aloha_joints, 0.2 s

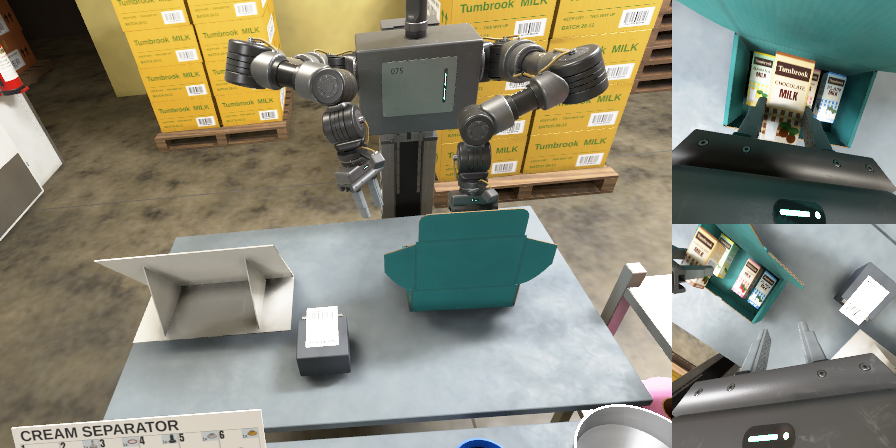R joints 119 31 -110 103 -63 18 -64, 564 -166 1076, 17 24 -96, 77 -64 -3, 40. L joints 105 10 -114 108 -68 -12 6, 541 86 939, 35 0 -94, 0 -100 0, 47. Torso joints 727. Base. Camera 1363 -185 1685, -77 -7 -63, -1 100 -9
[1.840, 0.177, -1.982, 1.886, -1.190, -0.207, 0.113, 0.43, 2.070, 0.533, -1.913, 1.790, -1.100, 0.308, -1.117, 0.36, 0.727, 0.000, 0.000, 0.000]

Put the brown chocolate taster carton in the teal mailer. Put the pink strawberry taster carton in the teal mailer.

[1.760, 0.172, -2.018, 1.793, -1.141, -0.258, 0.029, 0.39, 2.070, 0.531, -1.913, 1.788, -1.099, 0.308, -1.119, 0.36, 0.727, 0.000, 0.000, 0.000]
